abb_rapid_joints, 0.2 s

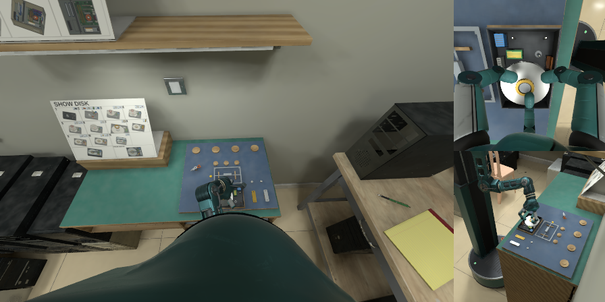R joints -25 -8 116 -35 -79 -140, 380 44 904, 3 -15 -99, -94 34 -8, 41, tips 0 -30 136, 26 15 136, -23 13 136. Torso joints 788. Base. Head 7 54. Camera 101 7 1673, 58 7 -81, 12 -99 0
MoveAbsJ [-24.6,-7.7,115.5,-35.1,-78.7,-140.0], vmax, fine, tool0;
g_MoveTo 41.1;
Set_thumb [0.0,-30.2,136.2];
Set_index [25.7,14.9,136.1];
Set_middle [-23.1,13.3,135.5];
Set_torso [787.6];
Set_base [0.0,0.0,0.0];
Set_head [7.0,54.0];

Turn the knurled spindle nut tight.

MoveAbsJ [-23.3,-4.6,111.4,-34.7,-77.5,-140.8], vmax, fine, tool0;
g_MoveTo 48.2;
Set_index [25.9,14.7,136.0];
Set_middle [-32.2,18.9,141.5];
Set_base [-0.1,0.0,0.0];
